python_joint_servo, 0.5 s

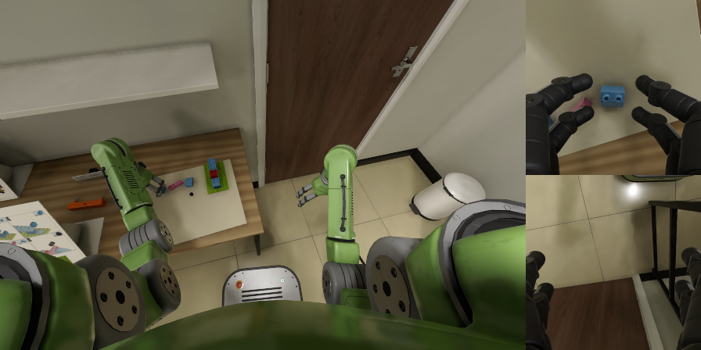R joints 9 -36 65 84 59 -147 -40, 388 -245 102, 0 0 -100, 0 100 0, 126, tips 18 -74 147, 18 74 147, -18 74 147, -18 -74 147. L joints 28 11 31 64 131 134 -1, 500 419 67, 0 -1 -100, 23 97 -1, 40, tips 18 29 146, 18 -28 147, -18 -28 147, -18 28 147. Torso joints 712. Base. Camera 101 -4 784, 52 -5 -86, -9 -100 0
right.servo_j([0.157, -0.626, 1.127, 1.459, 1.035, -2.565, -0.693])
right.gripper.move(0.126)
right.move_thumb(0.018, -0.074, 0.147)
right.move_index(0.018, 0.074, 0.147)
right.move_middle(-0.018, 0.074, 0.147)
right.move_ring(-0.018, -0.074, 0.147)
left.servo_j([0.489, 0.185, 0.546, 1.114, 2.280, 2.338, -0.011])
left.gripper.move(0.040)
left.move_thumb(0.018, 0.029, 0.146)
left.move_index(0.018, -0.028, 0.147)
left.move_middle(-0.018, -0.028, 0.147)
left.move_ring(-0.018, 0.028, 0.147)
torso.move(0.712)
base.move(0.000, 0.000, 0.000)

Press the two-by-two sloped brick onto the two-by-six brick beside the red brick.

right.servo_j([0.157, -0.624, 1.126, 1.456, 1.035, -2.565, -0.693])
left.servo_j([0.451, 0.274, 0.469, 1.057, 2.326, 2.253, 0.068])
left.gripper.move(0.041)
left.move_thumb(0.018, 0.028, 0.146)
left.move_middle(-0.018, -0.028, 0.146)
left.move_ring(-0.018, 0.029, 0.146)
